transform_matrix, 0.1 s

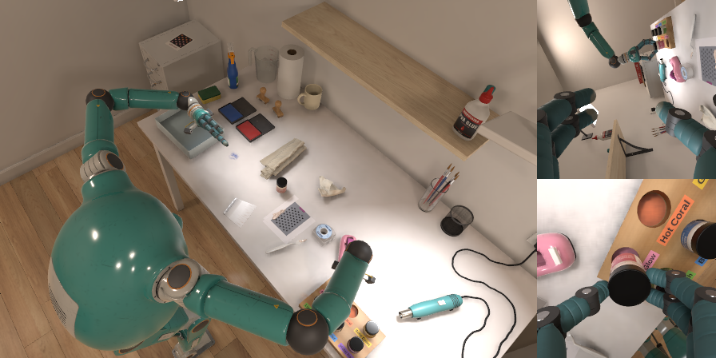R 472 -439 101, -6 3 -100, -86 -50 3, 33, tips 0 -24 144, 12 27 146, -12 26 146. L 466 177 258, 0 -100 0, 34 0 -94, 60, tips 0 39 146, 12 -38 146, -12 -38 147. Base. Camera 7 -601 1305, 38 42 -82, 77 -64 3
right matrix: 0.501 -0.863 -0.058 0.472 -0.864 -0.503 0.031 -0.439 -0.056 0.035 -0.998 0.101; gripper: 0.033; thumb: 0.000 -0.024 0.144; index: 0.012 0.027 0.146; middle: -0.012 0.026 0.146
left matrix: -0.942 0.335 -0.002 0.466 0.003 0.002 -1.000 0.177 -0.335 -0.942 -0.003 0.258; gripper: 0.060; thumb: 0.000 0.039 0.146; index: 0.012 -0.038 0.146; middle: -0.012 -0.038 0.147
base: 0.000 0.000 0.000

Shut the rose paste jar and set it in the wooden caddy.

right matrix: 0.501 -0.863 -0.058 0.472 -0.863 -0.503 0.031 -0.438 -0.056 0.035 -0.998 0.101; gripper: 0.018; thumb: 0.000 0.006 0.131; index: 0.012 0.000 0.137; middle: -0.012 0.000 0.137
left matrix: -0.942 0.335 -0.002 0.466 0.002 0.002 -1.000 0.177 -0.335 -0.942 -0.002 0.258; index: 0.012 -0.039 0.147
